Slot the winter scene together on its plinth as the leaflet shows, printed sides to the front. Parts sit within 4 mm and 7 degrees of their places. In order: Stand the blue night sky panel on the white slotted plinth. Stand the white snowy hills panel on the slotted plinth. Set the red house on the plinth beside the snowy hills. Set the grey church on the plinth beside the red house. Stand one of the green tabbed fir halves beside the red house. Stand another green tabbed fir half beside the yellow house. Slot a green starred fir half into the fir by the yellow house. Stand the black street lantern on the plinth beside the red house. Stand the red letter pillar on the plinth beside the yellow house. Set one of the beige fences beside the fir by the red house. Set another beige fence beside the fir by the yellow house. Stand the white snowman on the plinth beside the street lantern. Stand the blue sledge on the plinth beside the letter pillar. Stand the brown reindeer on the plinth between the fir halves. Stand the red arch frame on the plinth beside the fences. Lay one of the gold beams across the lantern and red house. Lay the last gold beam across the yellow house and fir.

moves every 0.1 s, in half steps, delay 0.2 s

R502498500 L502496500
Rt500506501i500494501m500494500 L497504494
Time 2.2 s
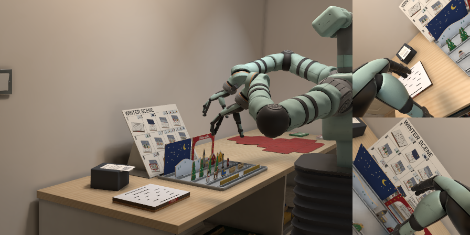C507 R547558777500600500408500539081t513490603i518589604m503590605e628498812 L550562674500600500592500462080t513510603i518411604m503410605e572538593

Rt500511501i500489501m500488500 L490516483
Rt500511501i500488501m500488500 L481528472
Rt500512500i500489500m500488500 L470540460
Rt500511500i500489500m500488500 L469544456e549544473
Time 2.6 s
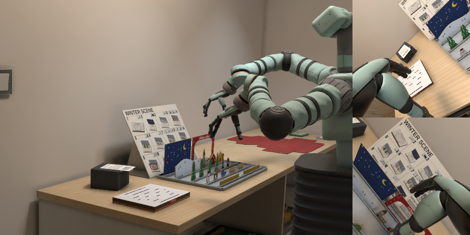C507 R547559777500600500408500539067t513499605i518578606m503579605e628498812 L547566671501600500592499462080t513510603i518411604m503410605e576542590

Rt500512500i500490500m500488500 L471542456e547544479
Rt500512500i500489500m500488500 L478532467
Rt500511500i500488500m500488500 L484522478
Rt500510500i500487500m500488500 L491510489
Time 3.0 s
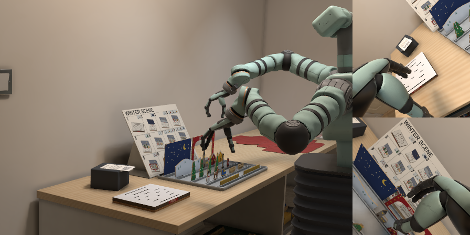C507 R547559777500600500408500539040t513513605i518566606m503565605e628498811 L540575662501600501592499462080t513510603i518411604m503410605e586550585

Rt500510500i500494500m500495500
R504496500t500504500i500495500m500495500
Rt500504500
Rt500502499i500496499m500498499
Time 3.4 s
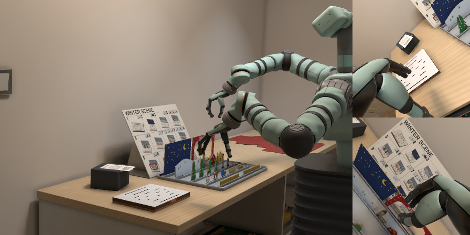C507 R547559777500600500408500539020t513523605i518555606m503555605e628498811 L539577660501600501592500462080t513510603i518411604m503410605e588551584

Rt501507498i500494498m500497499
Rt500502500i500499500m500499500
R504496500 L506494501
Ri500503501
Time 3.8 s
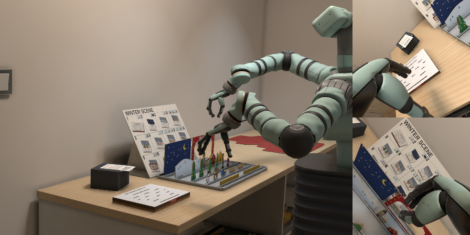C507 R547558777500600500408500539011t513527604i518550605m503552605e628498812 L539577660501600500593500462080t513510603i518411604m503410605e588551584

R504496500
hold
hold
B500502499
B501509498
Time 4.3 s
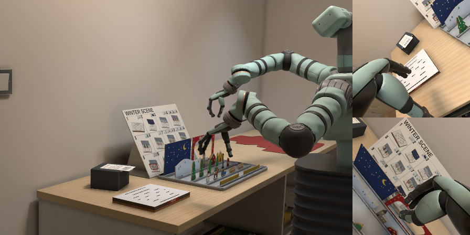C507 R547558777500600500408500539013t513526605i518552606m503552605e628497812 L539576660501600500592500462080t513510603i518411604m503410605e588550584

B502519496
R499496494 B502529494
B503538492
B504546490
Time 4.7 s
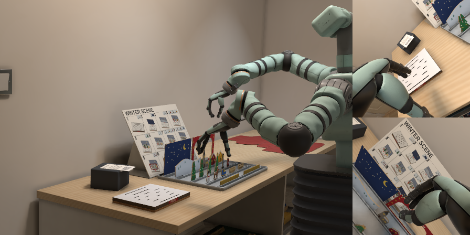C507 R546558775500600499408500539013t513526605i518553606m503552605e627498808 L537576658500600500592500461080t513510603i518411604m503410605e585550581

B505553488
B506559487
B506562486
B506565486
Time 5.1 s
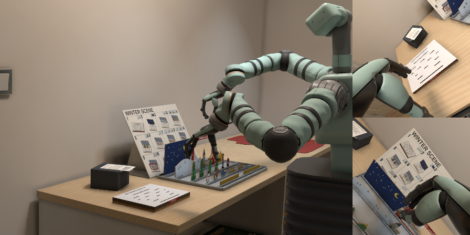C507 R537558756500600500410500543013t513526605i518553606m503552605e619498786 L523576639500600500591500458080t513510603i518411604m503410605e568550561

B506567486
B506566486
B506564486
B505560486
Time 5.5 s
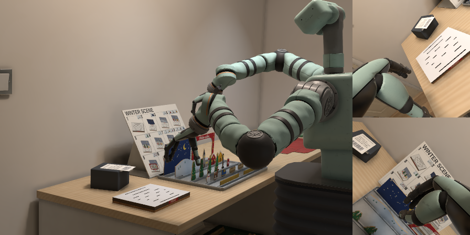C507 R526558735500600500412500547013t513526605i518553606m503552605e609497762 L507576619501600500589500454080t513510603i518411604m503410605e548550539

B505555488
B505549489
B504542491
B503533493
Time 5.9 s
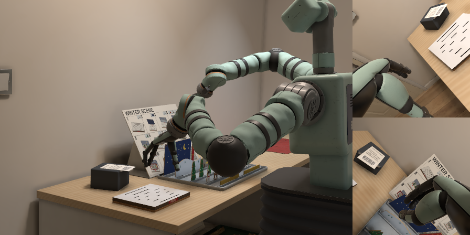C507 R515558718500600500413500550013t513526605i518553606m503552605e601498743 L492576603501600501587500450080t513510603i518411604m503410605e531550522

B502523495
B501513497
hold
hold
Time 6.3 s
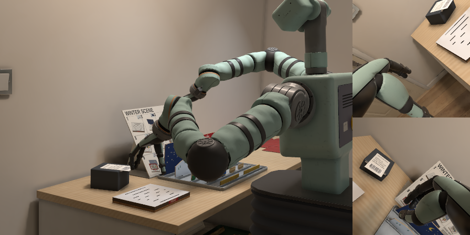C507 R511558711500600500414500552013t513526605i518553606m503552605e597498734 L486577596501600501586500449080t513510603i518411604m503410605e522550515

hold
hold
hold
hold
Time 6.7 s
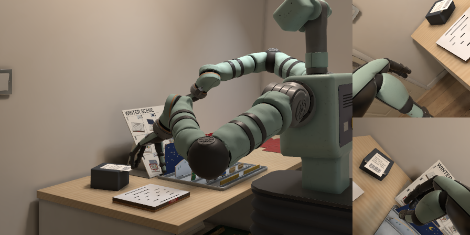C507 R511558712500600500414500552013t513526605i518553606m503552605e596498734 L486576598500600500586500449080t513510603i518411604m503410605e523550514

hold
hold
hold
hold
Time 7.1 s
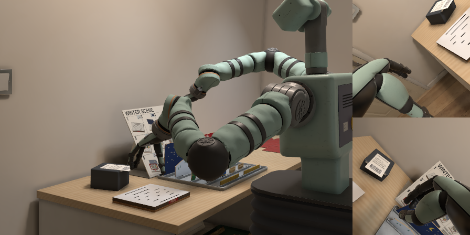C507 R511558711500600500414500552013t513526605i518553606m503552605e596497734 L486576597501600500586500449080t513510603i518411604m503410605e523550514

R502502500 L502500500e496490498
R502516500e494516501 L502514500e487466488
R500534500e491534505 L502532500e481456486
R500546502e491548509 L500544500500500498500e481464490
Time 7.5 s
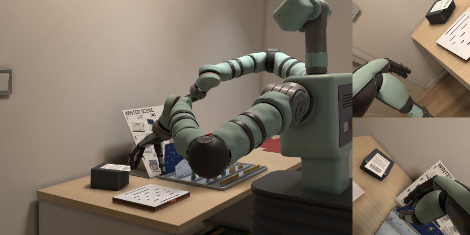C507 R511560711500600500414500552013t513526605i518553606m503552605e596499734 L486578597500600500586500449080t513510603i518411604m503410605e522547513

R502546502e491548511 L500546500e485474494
R504542500500500500500e493546511 L502540500e488478499
R504528498e495538509 L504528498e490476501
Re497522506 L504510498500500502500e492470503
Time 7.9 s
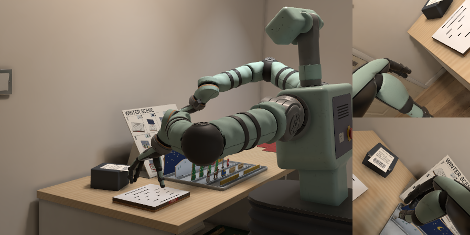C507 R511571712501600500414501552013t513526605i518553606m503552605e594509736 L486589597501600500586499449080t513510603i518411604m503410605e519540511

R506496499 L506498499e496476504
hold
hold
hold
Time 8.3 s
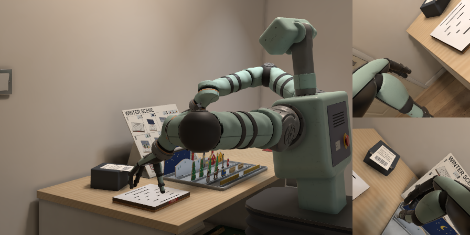C507 R511572712500600500414500552013t513526605i518553606m503552605e594511737 L486590597500600500586500449080t513510603i518411604m503410605e518535512

L500498500
R500500498
R501500492494502501500
R500504482482506502500
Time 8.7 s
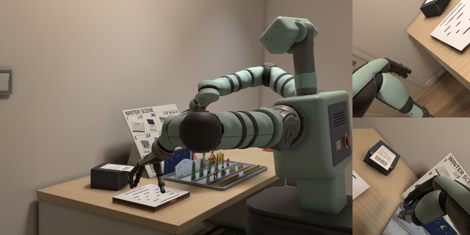C507 R511572711501600500414501552013t513526605i518553606m503552605e594512737 L486591597501600500586499449080t513510603i518411604m503410605e518535512

R500508468470508501500e496512504
R497510455460512501500e494512501
R492508443447518502500e492516501
R488502432434526500500e492524503
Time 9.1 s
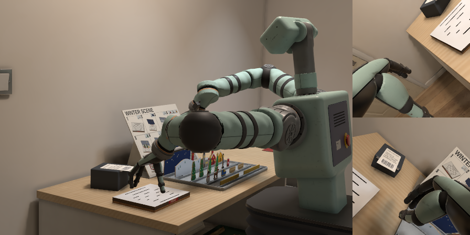C507 R510574704499598479418511556013t513526605i518553606m503552605e594514737 L486590597501600500586499449080t513510603i518411604m503410605e518535512

R484492426424532497500e491534505
R481480421414538496500e491536505
R475466423402544495500e493538505
R465448432390552490500e493542505
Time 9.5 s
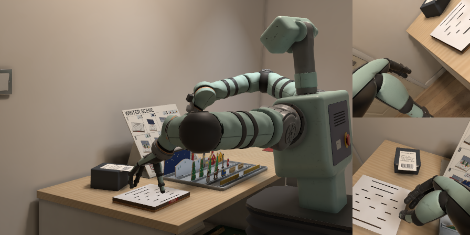C507 R506573688491578437430540559013t513526605i518553606m503552605e592518738 L486590597501600500586499449080t513510603i518411604m503410605e518535512

R455430451383558483500e495548506
R446420476376562478500e494550503
R439416505366568471500e498552504
R435424541361570466500e500558504
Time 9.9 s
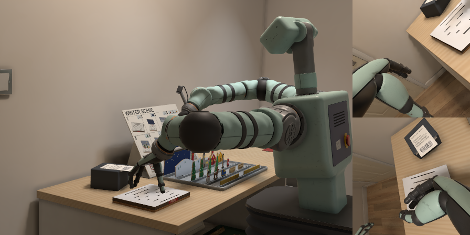C507 R494556674456501410461590520013t513527605i518553606m503552605e591528739 L486590597501600500586499449080t513510603i518411604m503410605e518535512

R435440577355570461500e502560502
R439462610352572457500
R448478643352574459500
R464482675355580469500
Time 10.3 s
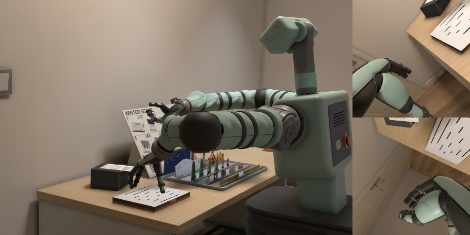C507 R478542691414455478477575438013t513527605i518553606m503552605e591539740 L486590597501600500586499449080t513510603i518411604m503410605e518535512

R486488694360584476500
R510506692363584480500
R534530675369580483500
R552550647377576486500
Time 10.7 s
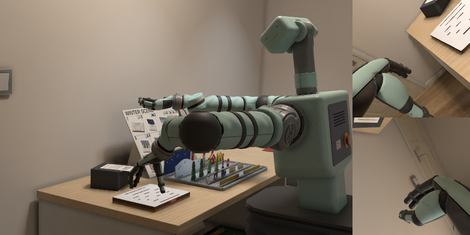C507 R473541729417490556444508418013t513527605i518553606m503552605e593543740 L486591597501600500586499449080t513510603i518411604m503410605e518535512

R561562616385572487500
R567564584395566486500
R570560558405560485500
R566554536415554486500
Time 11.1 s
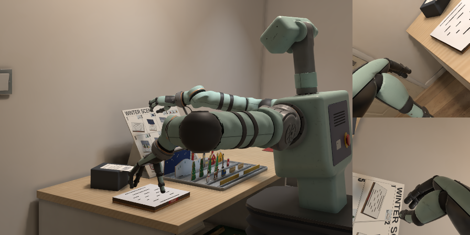C507 R487558761463567564408463486013t513527605i518553606m503552605e598547742 L486591597501600500586499449080t513510603i518411604m503410605e518535512

R562546519427546488500
R555534508439538487500
R546524501451532488500
R536518498461524490500e498506500
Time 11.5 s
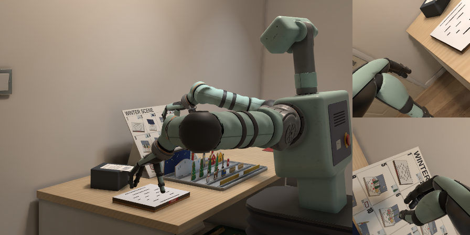C507 R501569765487596525409478536013t513527605i518553606m503552605e601548743 L486590597501600500586499449080t513510603i518411604m503410605e518535512

R528510497471518491500e496508498
R519506496481512494500
R510500497
hold
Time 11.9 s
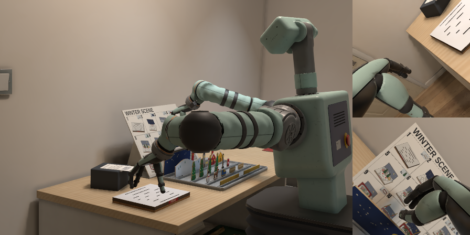C507 R507573764495600504415494552013t513527605i518553606m503552605e601549743 L486590597501600500586499449080t513510603i518411604m503410605e518535512

R502496498500500500500
hold
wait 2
R502514500
R502530498
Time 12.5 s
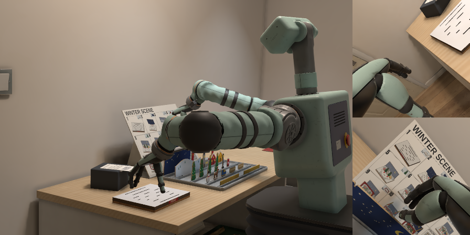C507 R508573763496600503415495553013t513527605i518553606m503552605e601549743 L486591597501600500586499449080t513510603i518411604m503410605e518535512

R502532498
R502526500
R502514500
hold
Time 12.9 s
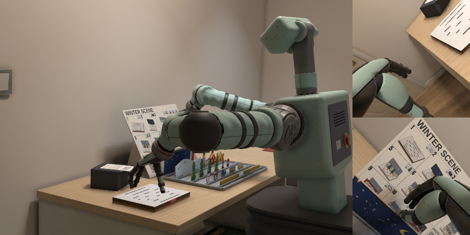C507 R508579763496600503415495553013t513527605i518553606m503552605e602552743 L486591597501600500586499449080t513510603i518411604m503410605e518535512

hold
hold
R504498496
R507502495
R507504495
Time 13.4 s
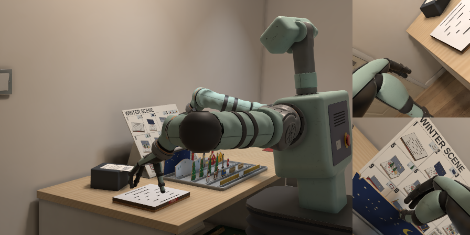C507 R508581763496600503415495553013t513527605i518553606m503552605e602552743 L486591597501600500586499449080t513510603i518411604m503410605e518535512

R504506498
R502514500
R502520498
R502522498
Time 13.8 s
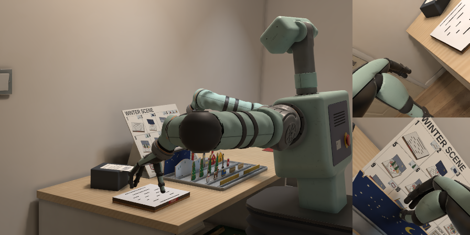C507 R508582763495600503415495553013t513527605i518553606m503552605e603553743 L486590597501600500586499449080t513510603i518411604m503410605e518535512

R502522498
R502512498
hold
hold
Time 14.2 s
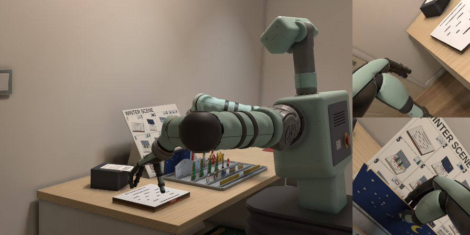C507 R508588763496600503415495553013t513527605i518553606m503552605e604556742 L486591597501600500586499449080t513510603i518411604m503410605e518535512

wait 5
Rt500506500i500494500m500495500
hold
Rt500506500i500493500m500495500
Rt500505500i500493500m500495500
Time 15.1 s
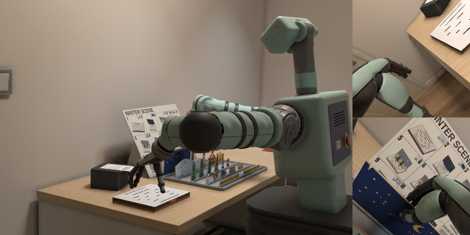C507 R508588762496600503415495553008t513529605i518550606m503550605e604556742 L486591597501600500586499449080t513510603i518411604m503410605e518535512

Rt500505500m500495500
Rt500504498i500497498m500499499
Rt501509496i499494497m500499498
Rt502514494i499492496m500497497
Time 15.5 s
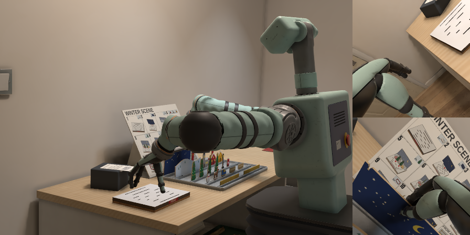C507 R508588762496600503415495553000t513532605i518545606m503545606e604556742 L486591597501600500586499449080t513510603i518411604m503410605e518535512

Ri499491496
hold
hold
Rt503513495i499493497
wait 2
Rt502512495
hold
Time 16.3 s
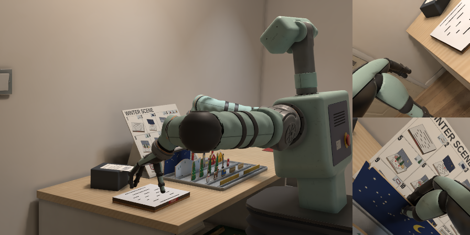C507 R508588762496600503415495553000t513534604i517545605m503546605e604556742 L486591597501600500586499449080t513510603i518411604m503410605e518535512

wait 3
R502490498
R502482498
R502472500
R502468500
R502476500
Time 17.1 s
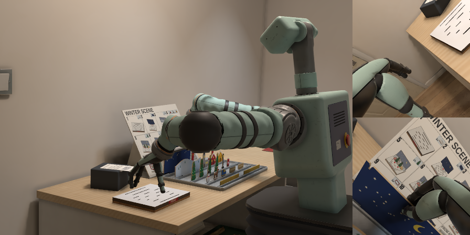C507 R508585762496600503415495553000t513534604i517545605m503546605e603555743 L486591597501600500586499449080t513510603i518411604m503410605e518535512

hold
R502496498
hold
R500494498
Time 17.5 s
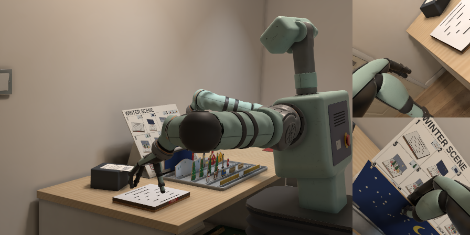C507 R508583762496600503415495553000t513534604i517545605m503546605e603553743 L486591597501600500586499449080t513510603i518411604m503410605e518535512

R497486488
R491476473
R480478447
R470488424
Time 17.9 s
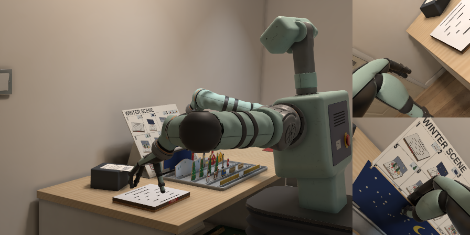C507 R507580760496600503415495553000t513534604i517545605m503546605e602553742 L486590597501600500586499449080t513510603i518411604m503410605e518535512

R464494411
R460494405500498502500
R461494403
R463496403500498500500
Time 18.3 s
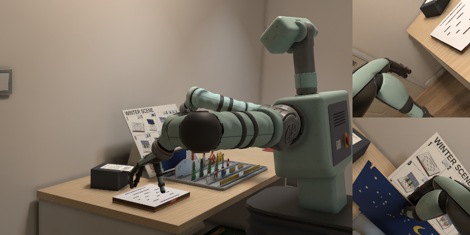C507 R499579741495600503415494552000t513534604i517545605m503546605e593553739 L486591597501600500586499449080t513510603i518411604m503410605e518535512

R462496405500496500500
R462496405500496502500
R462496405
R462496405
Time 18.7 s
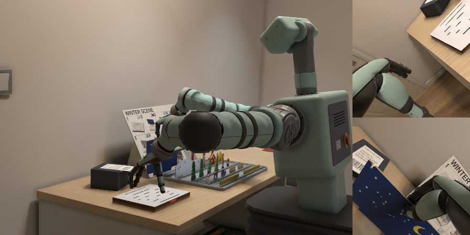C507 R490579720495600503414494551000t513534604i517545605m503546605e581554731 L486591597501600500586499449080t513510603i518411604m503410605e518535512

R462498405500498502500
R462496405
R462496405502498502500
R464496407
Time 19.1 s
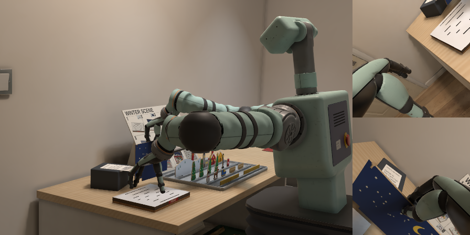C507 R481579699494600503414493550000t513534604i517545605m503546605e569553720 L486591597501600500586499449080t513510603i518411604m503410605e518535512

R469498418500498502500
R473502433
R483508454
R493512473
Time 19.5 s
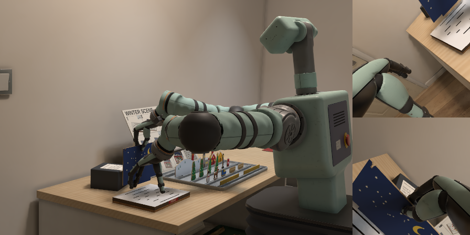C507 R473580681494600504413492549000t513534604i517545605m503546605e559552706 L486591597501600500586499449080t513510603i518411604m503410605e518535512

R499508488
hold
hold
hold
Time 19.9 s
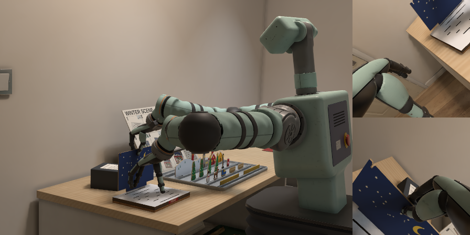C507 R471582677493600504413492549000t513535604i517545605m503546605e558553703 L486591597501600500586499449080t513510603i518411604m503410605e518535512

hold
hold
R504496502
hold
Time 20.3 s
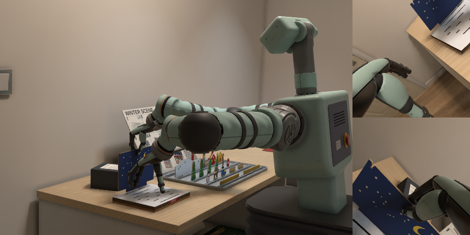C507 R471582677493600504413492549000t513535604i517545605m503546605e558553703 L486591597501600500586499449080t513510603i518411604m503410605e518535512

hold
hold
R502498502
R500500504
R500502504
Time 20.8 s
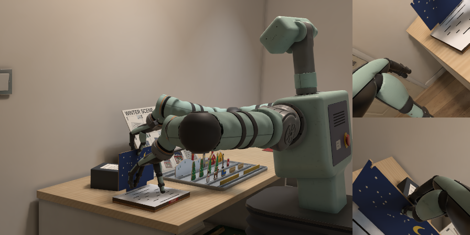C507 R471582677493600504413492549000t513535604i517545605m503546605e558553703 L486591597501600500586499449080t513510603i518411604m503410605e518535512

hold
R502498500
hold
hold
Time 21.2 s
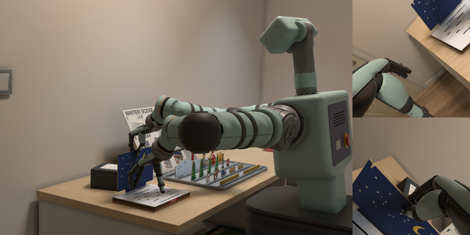C507 R470583678493600504413492549000t513535604i517545605m503546605e558553703 L486591597501600500586499449080t513510603i518411604m503410605e518535512

R504500500
R502502500e498496500
R502502500e498494500
hold
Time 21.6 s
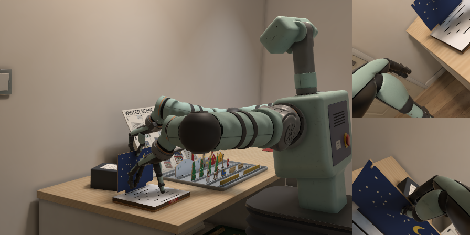C507 R470584678493600504413492549000t513535604i517545605m503546605e558553703 L486591597501600500586499449080t513510603i518411604m503410605e518535512

R504498500500502502500
R504500500
R504500500
R504500500
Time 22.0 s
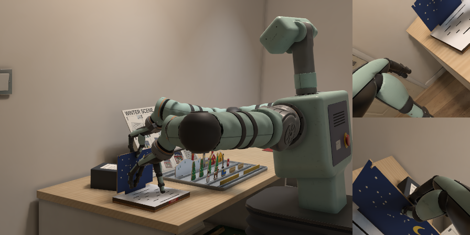C507 R470584678492600504414491550000t513535604i517545605m503546605e558553703 L486591597501600500586499449080t513510603i518411604m503410605e518535512

R504502500
hold
R502502502
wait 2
R504502500
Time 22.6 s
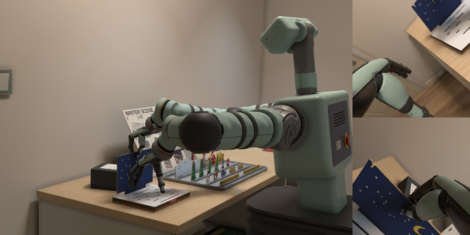C507 R470585678492600504414491549000t513535604i517545605m503545604e558553703 L486591597501600500586499449080t513510603i518411604m503410605e518536512

hold
R504494500
R502486500
R502486502
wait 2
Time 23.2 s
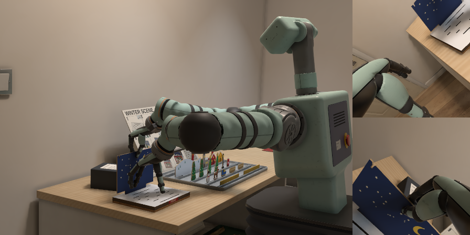C507 R470583678492600504413492549000t513535604i517545605m503545605e558552703 L486591597501600500586499449080t513510603i518411604m503410605e518535512

hold
R504498500500498502500
hold
R504500500500498500500
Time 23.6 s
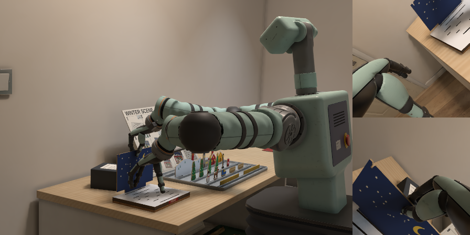C507 R470583678492600504413491549000t513535604i517545605m503545605e558553703 L486591597501600500586499449080t513510603i518411604m503410605e518535512

R504500500
R504500500
R504500500
R504500500
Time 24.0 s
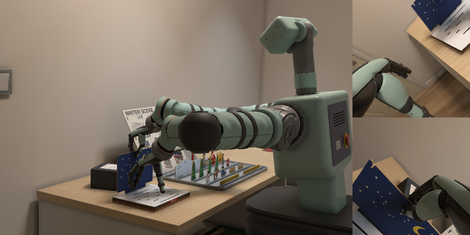C507 R470584678492600504413491548000t513535604i517545605m503545605e558553704 L486591597501600500586499449080t513510603i518411604m503410605e518535512

R504500500
R504502500
hold
R504498502
